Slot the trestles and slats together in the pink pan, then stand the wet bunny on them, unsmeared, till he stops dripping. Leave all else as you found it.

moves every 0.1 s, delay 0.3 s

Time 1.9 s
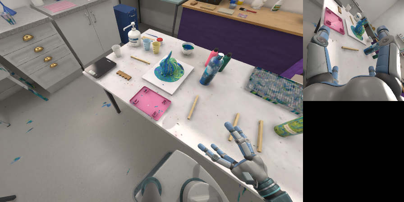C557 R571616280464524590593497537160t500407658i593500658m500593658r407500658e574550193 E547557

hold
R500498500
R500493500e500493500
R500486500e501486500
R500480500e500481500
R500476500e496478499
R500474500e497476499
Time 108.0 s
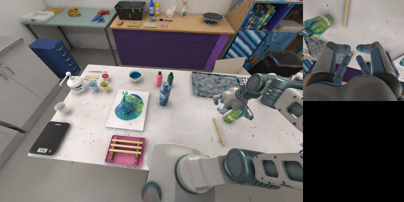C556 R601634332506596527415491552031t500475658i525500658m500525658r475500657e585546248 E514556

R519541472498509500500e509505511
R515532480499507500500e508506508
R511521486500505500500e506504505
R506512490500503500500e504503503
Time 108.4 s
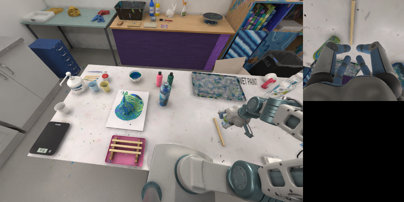C555 R613654318512597522425494566031t500475658i525500658m500525658r475500657e587546250 E514556

R502506496e501501502
Re501501500
hold
hold
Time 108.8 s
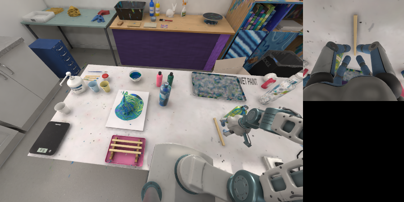C556 R618664311513597521430494571031t500475658i525500658m500525658r475500657e590548253 E514556

R501514504495500500500t500498500i502500500m500502500r498500501
R501528507490500499500t500493500i507500500m500507500r494500501
R501536509488501499500
R501535508489501499500r495500500e511521548
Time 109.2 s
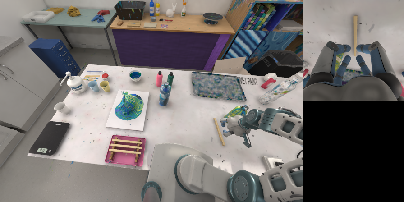C556 R618664311513597521430494571031t500475658i525500658m500525658r475500657e590548253 E514556

R501531506491500500500
R500526504494500500500
R500521503
R500516500
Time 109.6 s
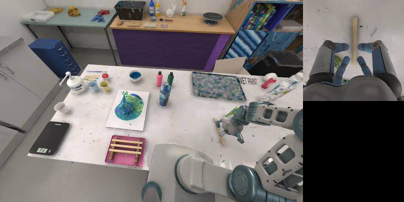C556 R619678313514599505431506572043t500469658i531500658m500531658r470500658e595554272 E514556

R500509499
R500503500500500500500
hold
hold
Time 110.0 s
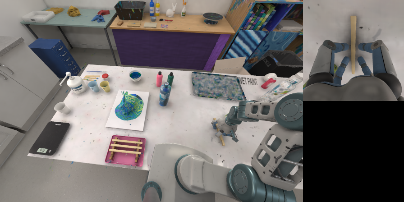C556 R619687314514599500431510572044t500468658i532500658m500532658r469500658e597560282 E514556

Rt500505500i495500500m500495500r505500500
hold
Rt500505500i495500500m500495500r505500500
Rt500505500i495500500m500495500r505500500
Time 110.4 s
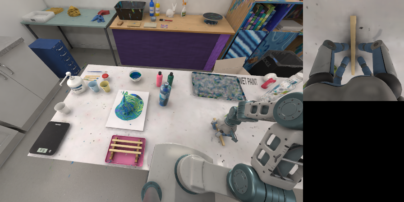C556 R619688314513599500431510572044t500468658i531500657m500531657r469500658e598560282 E514556

Rt500505500i495500500m500495500r505500500
Rt500505500i495500500m500495500r505500500
Rt500505500i495500500m500495500r505500500
Rt500505500i495500500m500495500r505500500
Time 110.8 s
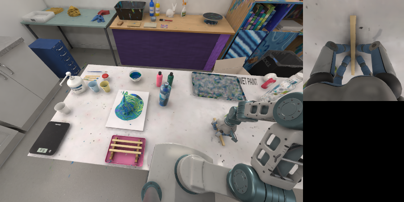C556 R619688314513599500431509572031t500475658i525500657m500525657r475500658e598560282 E514556

Rt500506500i495500500m500495500r506500500
R500500500t500502499i499500499m500499499r502500499
Rt500505497i493500496m500493496r507500496
Rt500508495i487500493m500487493r512500493
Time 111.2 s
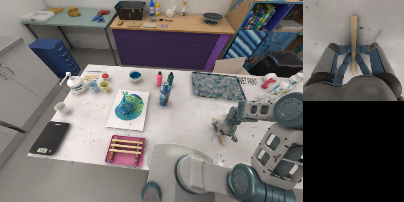C556 R619688314514599500431510572021t500480658i521500658m500521658r479500658e598560282 E514556

Rt500510495i484500492m500484492r515500492
hold
Rt500508496i486500493m500486493r513500494
hold
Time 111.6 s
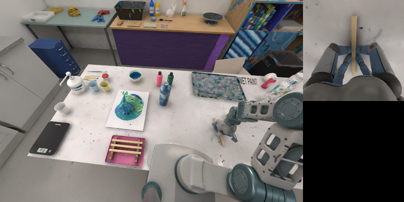C556 R619688314514599500431510572018t500482657i520500657m500519657r482500657e597560282 E514556

hold
R500494500
R500488500
R500482500
R500479500
R500479500
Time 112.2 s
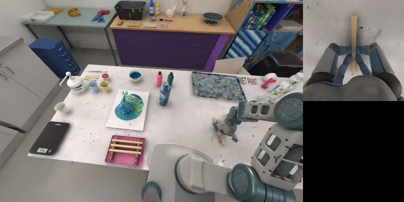C556 R619687314514599500431510572017t500483657i519500657m500519657r482500657e597560282 E514556

R500483500
R500491500
hold
hold
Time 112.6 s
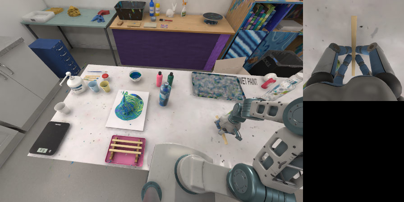C556 R619678314514599500431510572017t500483657i519500657m500519657r482500657e595555276 E514556

R490477511506495500500
R480454521511490501500
R475443524514488502500
R476445525514488502500
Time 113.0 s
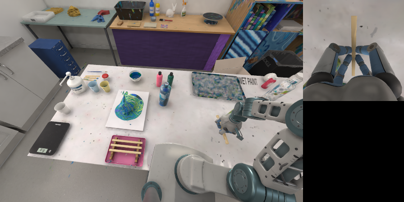C556 R619676314514599501430509571017t500483657i519500657m500519657r482500657e595554274 E514556

R476445527511489502500
R474445527507489502500
R471447528503489501500
R467451530501489501500i486501493m501486493r512501494
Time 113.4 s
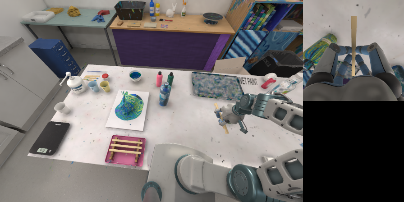C556 R609653326510597522419495559017t500483657i519500657m500519657r482500657e589547257 E514556

R459459530501489501500i486501493m501486493r512501494
R452467530500489502500i486501493m501486493r512501494
R446479529500488502500i486501493m501486493r512501494
R442489528500488503500i486501493m502486493r512501494
